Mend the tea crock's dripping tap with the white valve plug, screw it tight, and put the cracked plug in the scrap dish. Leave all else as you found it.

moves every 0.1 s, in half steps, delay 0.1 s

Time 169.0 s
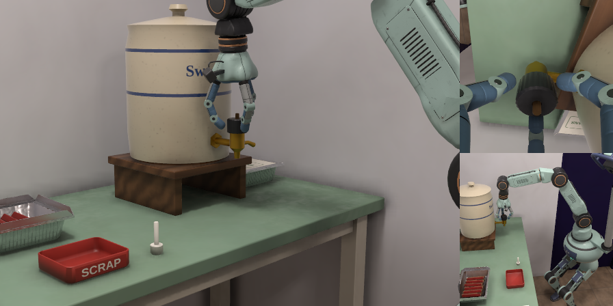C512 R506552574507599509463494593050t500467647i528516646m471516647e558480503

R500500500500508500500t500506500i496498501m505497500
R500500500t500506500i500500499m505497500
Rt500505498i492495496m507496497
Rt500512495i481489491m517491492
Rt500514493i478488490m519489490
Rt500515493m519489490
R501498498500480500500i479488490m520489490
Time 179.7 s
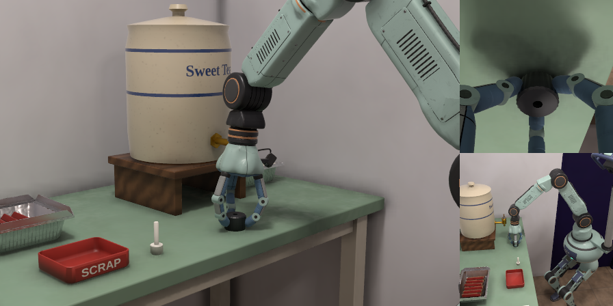C512 R504597547492599491526494404036t500476646i523514646m478513646e555481502

Rt500511496i487493495m515492494
Rt500499500i500500501m500500501
Rt500498500i502501500m498501500
Rt500496500i503502500m497502500
Rt500492500i506504500m493504499
Rt500492500i507504500m493504499
Ri504502500m495502500
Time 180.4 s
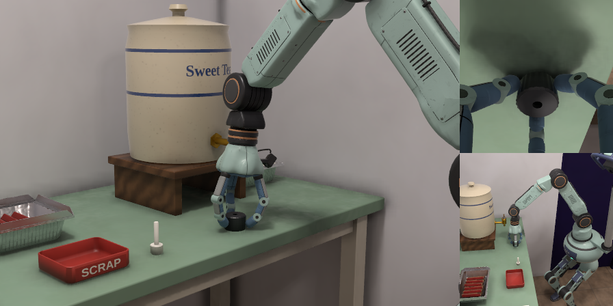C512 R504597547492599491526494404045t500470646i527516646m474516647e555481502

Rt500498500
R500494500
R500484500m501500500
R500464500m501500500
R502442501
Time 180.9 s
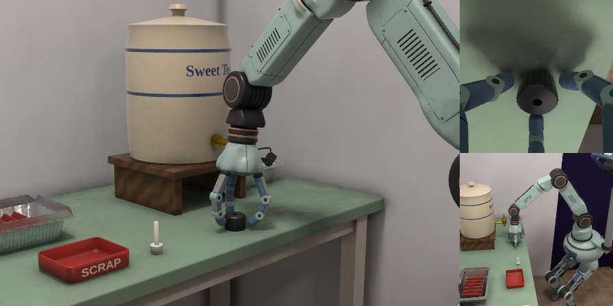C512 R504596547492599491526494404055t500465646i531518646m469518647e556481501

R505420498501502498500t500511500i490494500m510494500
R511404496504504497500m510494500
R514390498504504496500t500511500i490494500m511494500
R516386504504504496500t500503499i496498498m504497498
R511386519503506495500t500510496i487493494m513492494
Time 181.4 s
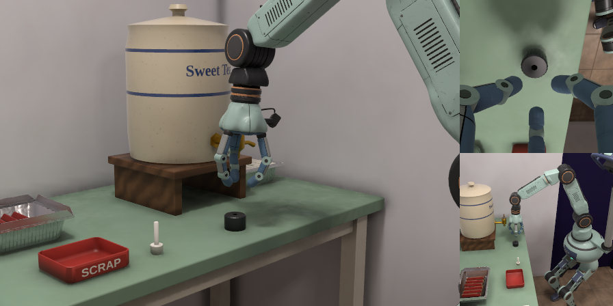C512 R506573547493600494524496403034t500476646i522513647m479513647e564473493

R502394541504506493500t500502500i496498499m504497499
R492406565505504494500t500509497i488493495m512493495
R488416583505504494500t500497502i504502503m495503503
R487432585503504495500t500504499i496498499m504498499
R490452580502504496500t500495503i507504504m493504504
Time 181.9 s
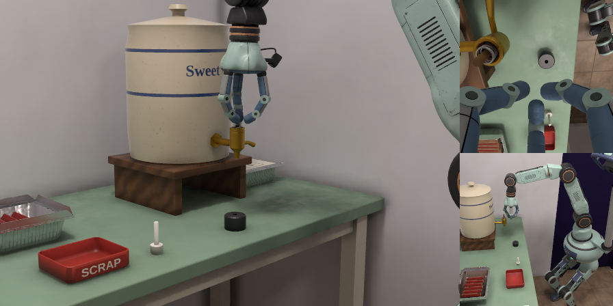C512 R507546560498600499519499402013t500484644i512507643m489506643e565474495

R493474559502502496500m495503502
R497492538
R499500520i502501501
R500502509502500501500
hold
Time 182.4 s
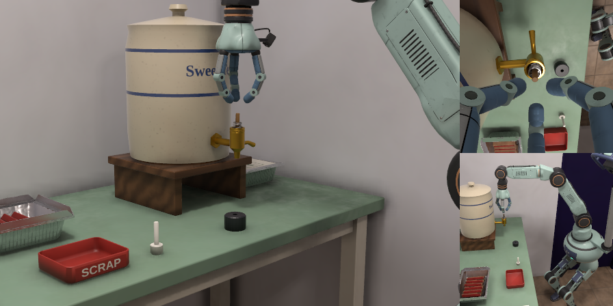C512 R506538574500600499517499402026t500479647i518511646m482510646e559481506

hold
hold
R500506500t500503499i497498499m503499499
R500512500t500507497i493496497m507496497
R500522500t500503499i498498499m502499499
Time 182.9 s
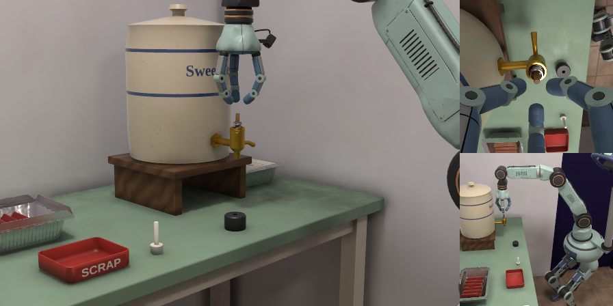C512 R506539574500600500517500402024t500480646i517510646m483510646e559481506

R500530500t500504499i495497498m505497498
R500534500t500497502i503502502m497502502
R500532500
R500524500t500497501m497502502
R500516500
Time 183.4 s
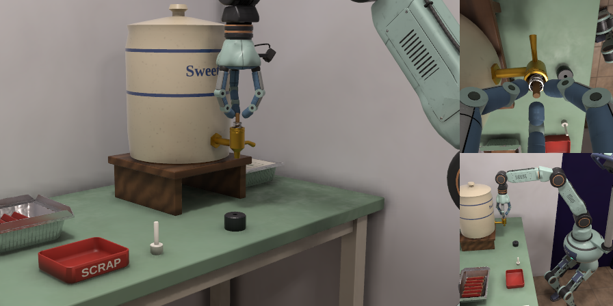C512 R506547574500600500517500402021t500481647i516509646m484509646e559481506

hold
R500502500
hold
Rt500505500i496497500m504497500
hold
Rt500505500i495497500m504497500
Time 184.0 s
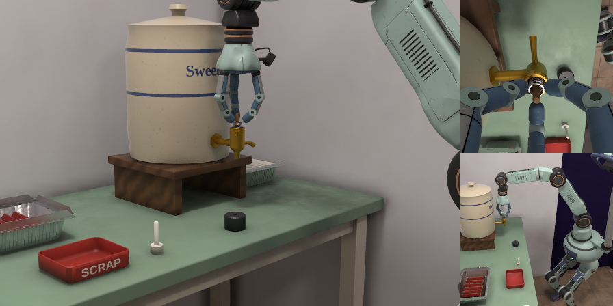C512 R506549574500600500518500402019t500483647i515509647m485509647e559481506

Rt500505500i495497500m505497500
Rt500505500i495497500m505498500
Rt500505500i495497500m505498500
Rt500505500i495497500m505497500
Rt500504498i494497497m506496497
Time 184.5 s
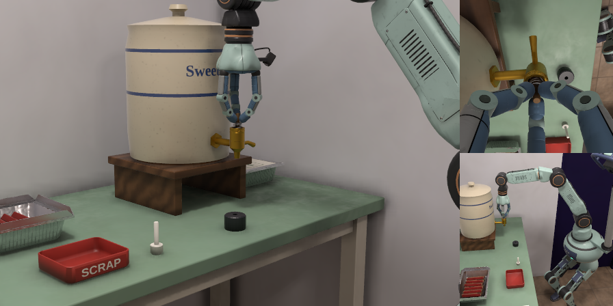C512 R506549574500600500517500402006t500489647i510505648m490506647e559481506

Rt500512492i483491488m516491488
Rt500520487i474486479m525486480
Rt500521486i473485477m527485478
Ri474485478m526485479
Ri474485479
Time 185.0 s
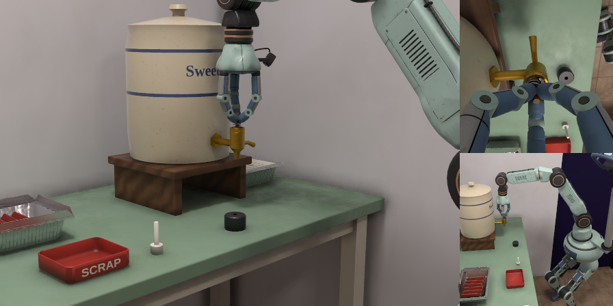C512 R506549574500600500517500402002t500491646i508504646m492504646e559481506

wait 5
R498496499
hold
R500498500
hold
hold
R500496500
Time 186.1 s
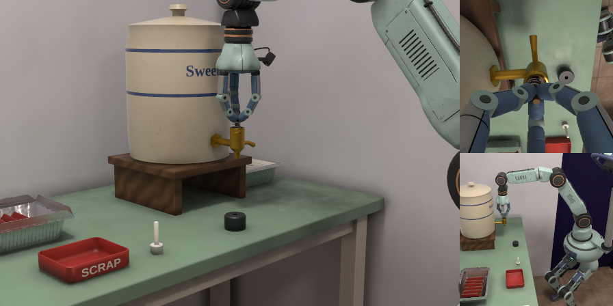C512 R506548574500600500518500402002t500491646i508504646m492504646e559481506

R500490500
R500482500
R501476498
R500472500
R500468500
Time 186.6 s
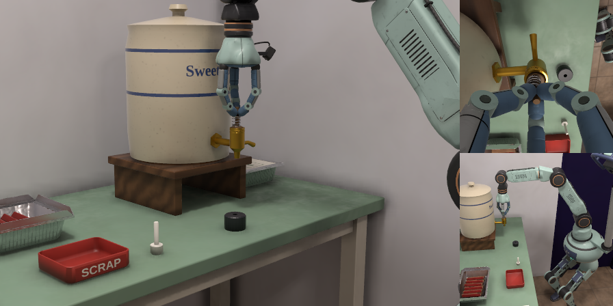C512 R506545574500600500517500402002t500491646i508504646m492504646e559481505

R500464500
R500464500
R500472500
R502484501
hold
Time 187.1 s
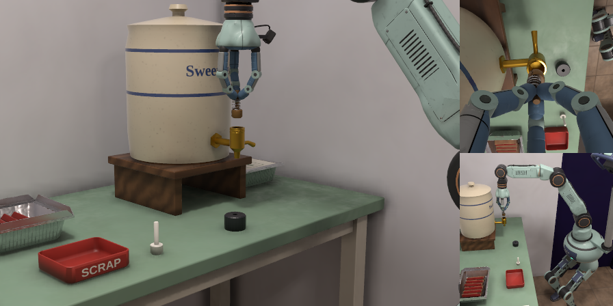C512 R506536574500600500517500402002t500491646i508504646m492504646e559481506

hold
hold
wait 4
R494500490
R488500479497500501500
R477508460495500502500
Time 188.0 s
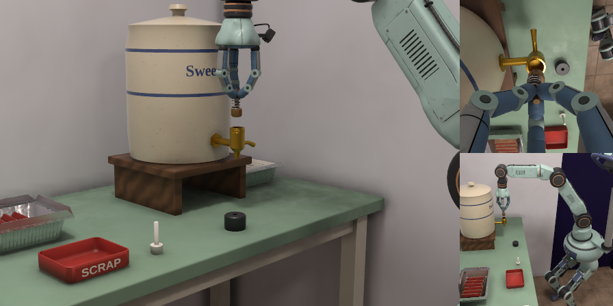C512 R505536573500600500518500402002t500491646i508504646m492504646e559481506

R467518446495500502500
R457538434
R448560430499500502500
R444572428
R444576428
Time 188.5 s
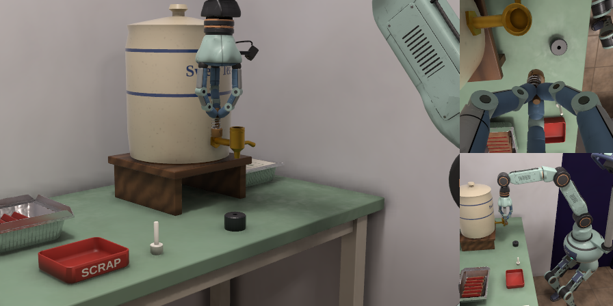C512 R494546557499600497518498402002t500491646i508504646m492504646e558479499

R445578426
R445580426
R446580429
R451578436
R461580447t500519488m527486478
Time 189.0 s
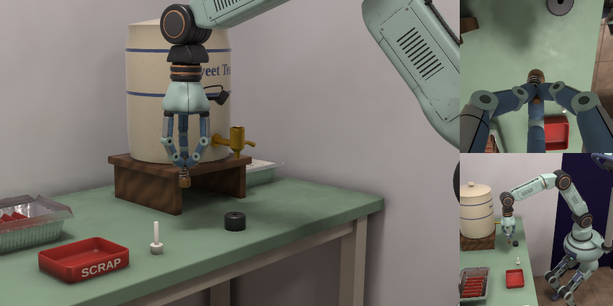C512 R479568538499600498518498402002t500491646i508504646m492504646e551481494

R475576465
R488568483
R496558496
R500542500
R502526501
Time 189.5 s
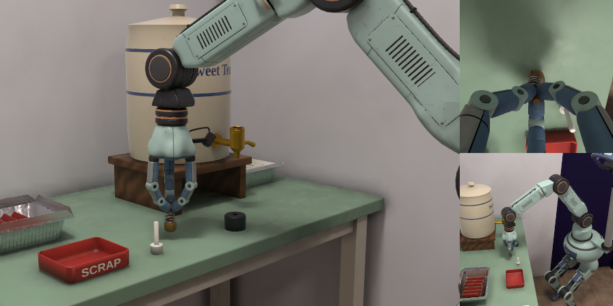C512 R474586531499600497518498402002t500491646i508504646m492505646e544486495

R500514500
R500508500
R500504500
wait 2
Rt500510495i486492491m514492491
Rt500501500i499500500m501500500
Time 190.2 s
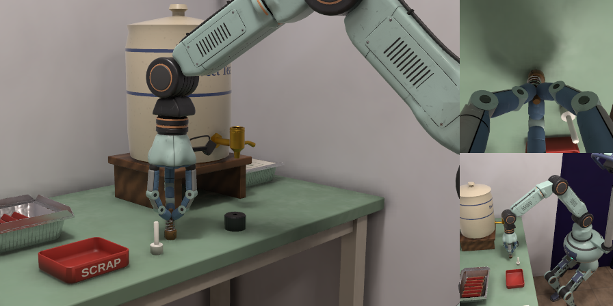C512 R474589531498600497518498402002t500491646i508504646m492505646e543487495

Rt500498500i502501500m498501500
R500502500498500499500t500496500i503502500m497502500
Rt500489499i510505499m491505499
Rt500484500i513508499m488507499
Rt500490500i510506500m491505500
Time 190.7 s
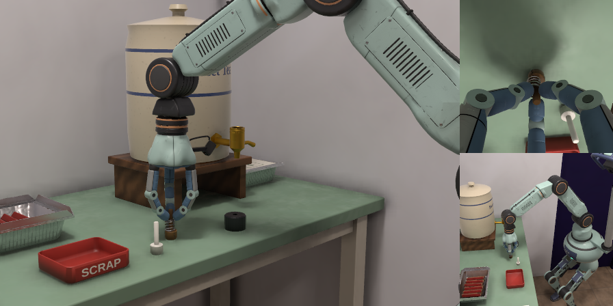C512 R474589531499600497518497402012t500486646i512507646m488507646e543487496

Rt500496501i505503501
hold
hold
R500502500
R500506500502500501500
R500512500503500499500
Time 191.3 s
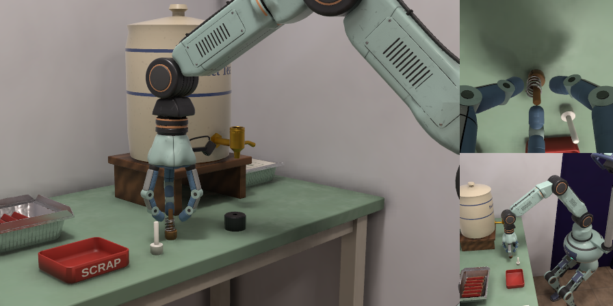C512 R474589531499600497518497402032t500476647i521512647m479512646e543487496

R499516497504500497500
R499516497504500497500
R499514497
R500508500
hold
